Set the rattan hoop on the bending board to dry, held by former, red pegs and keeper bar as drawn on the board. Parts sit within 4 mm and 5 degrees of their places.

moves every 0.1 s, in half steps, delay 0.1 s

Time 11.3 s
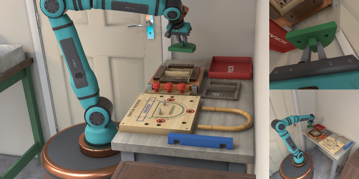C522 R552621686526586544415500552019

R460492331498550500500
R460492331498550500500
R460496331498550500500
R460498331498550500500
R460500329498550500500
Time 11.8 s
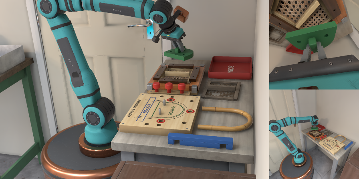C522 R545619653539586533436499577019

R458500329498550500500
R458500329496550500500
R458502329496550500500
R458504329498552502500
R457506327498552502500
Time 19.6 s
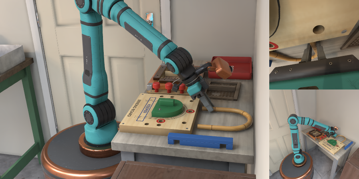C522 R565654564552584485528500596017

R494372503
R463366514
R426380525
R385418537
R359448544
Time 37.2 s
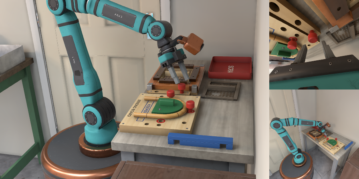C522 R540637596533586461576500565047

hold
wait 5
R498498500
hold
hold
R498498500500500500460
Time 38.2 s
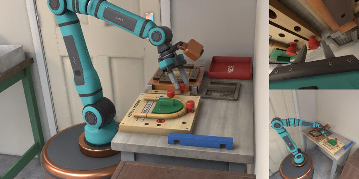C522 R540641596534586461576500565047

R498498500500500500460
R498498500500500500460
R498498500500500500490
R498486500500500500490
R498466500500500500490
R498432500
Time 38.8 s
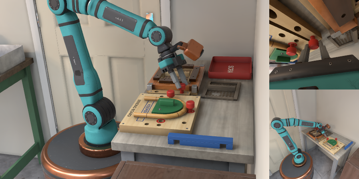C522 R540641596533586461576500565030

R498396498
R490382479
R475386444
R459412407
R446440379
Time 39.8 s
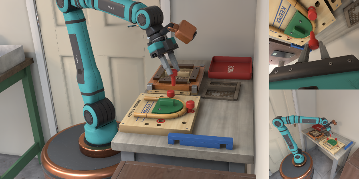C522 R527616565534586462576499565030

R436516355
R439534367
R447554387
R462564417
R478562454
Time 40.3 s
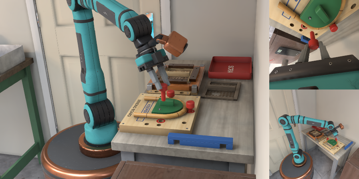C522 R517620541534586462576499565030

R490546481
hold
hold
R498502502
hold
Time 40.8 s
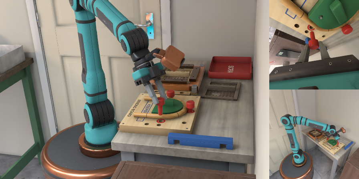C522 R514629534534586461576500565030

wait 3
R500498504
hold
hold
R500510504
R500522504
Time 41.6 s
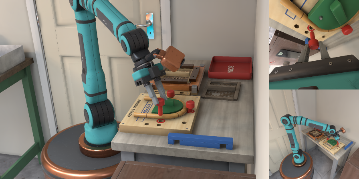C522 R514630535534586461576500565030

R500532504500502502500
R500534504
R498534502
R498534502498500500500
R498534502
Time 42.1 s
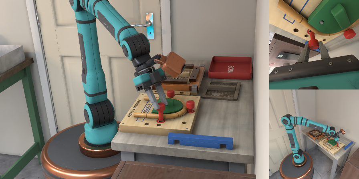C522 R514636535532586461577500564030

R498534502
R498524502
R498514502
hold
hold
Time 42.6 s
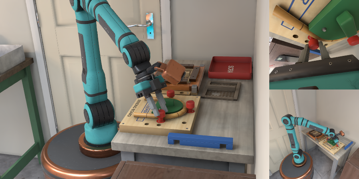C522 R514642535533586461576501565030

R500498502500500500518
hold
hold
hold
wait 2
R500494502
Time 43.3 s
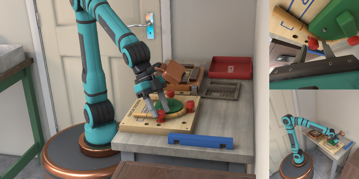C522 R514642535533586460576501565048

R507478493500494500500
R520462478500488500500
R549454447500472498500
R576460416500456498500
R598474390500442498500
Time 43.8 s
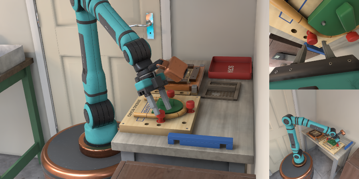C522 R517637532535586462573501569048

R609488379498436496500
R607504381497436494500
R598516394497442494500
R573528421500456496500
R546532451500472498500
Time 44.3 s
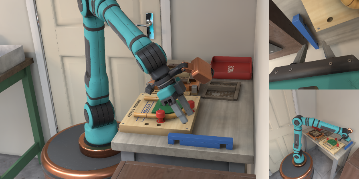C522 R539636508549585481537500593048

R522524478500486498500
hold
R502502500
hold
hold
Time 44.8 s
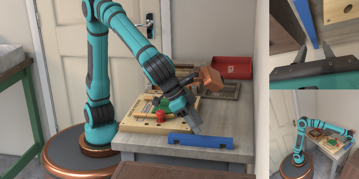C522 R543640503552584485528500596048

hold
R500516502
R500534502
R500552502
R500558502
R500550502
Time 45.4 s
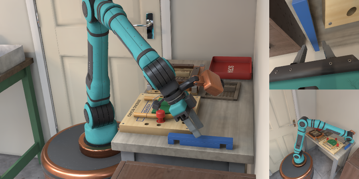C522 R543646503552584485528500596048

R500536502
R500520502
R498508502498500500460
R498500502498500500460
R498498502498500500461
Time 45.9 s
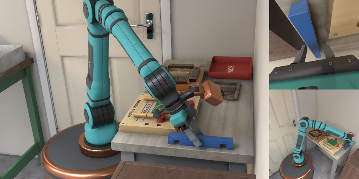C522 R543653503552584485528500596028

hold
R500492502
R500472504
R500442504
R498400504
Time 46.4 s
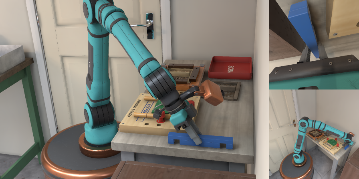C522 R543650503551584485528500596023

R495370507500504500500
R477366532500524500500
R456382564500550498500
R435414597500572498500
R423446616498586498500
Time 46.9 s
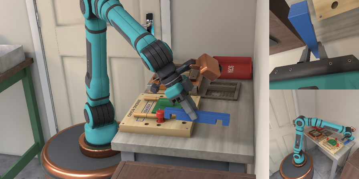C522 R538627510548584475547500588023

R419476620500590500500
R417492618500590500500
R417500618500588500500
R417504618500588500500
R415508621500588502500
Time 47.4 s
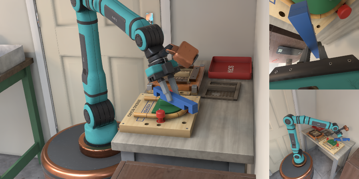C522 R522625533525584452589499546023

R413514623500590502500
R411522625498592502500
R415536621498588502500
R422548612500580502500
R444554584500560502500
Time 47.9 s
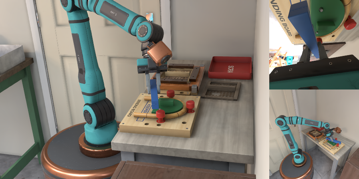C522 R507629555497584446600499493023

R463552554502538502500
R482538526
hold
R496508504500502500500
hold
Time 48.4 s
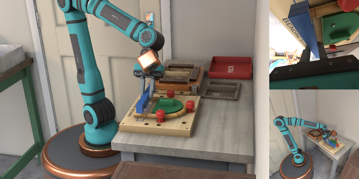C522 R501638563485584448596500472023

hold
hold
R500506500
R500514500
R500522498
R498528500
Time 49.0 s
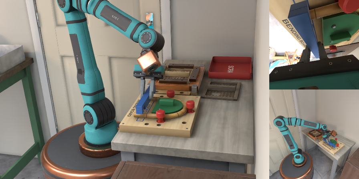C522 R501639563485584448596500472023

R498528500
R498526502
R498518502
hold
hold
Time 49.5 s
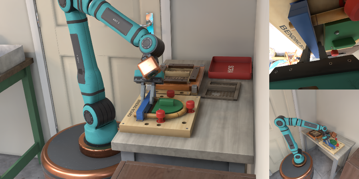C522 R501645563485584448596500472023

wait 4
R500498500
hold
hold
R498498500500500500516
hold
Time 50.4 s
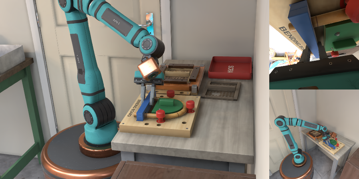C522 R501645563485584448596500472024

hold
hold
R498486500
R498464500
R496432502
R495400509
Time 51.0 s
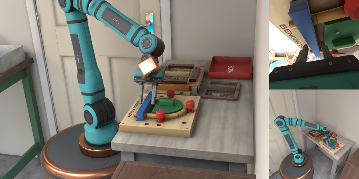C522 R501641563485584448596500472039

R490376517
R481368530
R476378538
R476402540
R481434532
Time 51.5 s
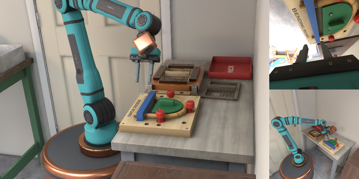C522 R498620567485584448596500472039

R488464519
hold
R496494504
hold
hold
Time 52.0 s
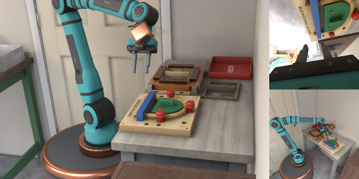C522 R497614571485584448596500472039

hold
hold
hold
hold
hold
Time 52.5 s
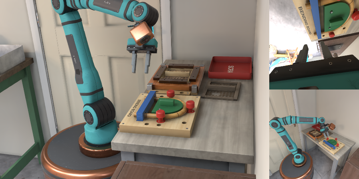C522 R497614571485584448596500472039

hold
hold
hold
hold
hold
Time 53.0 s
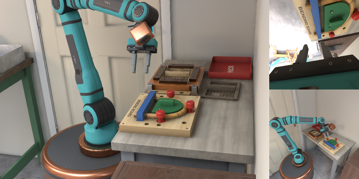C522 R497614571485584448596500472039

done
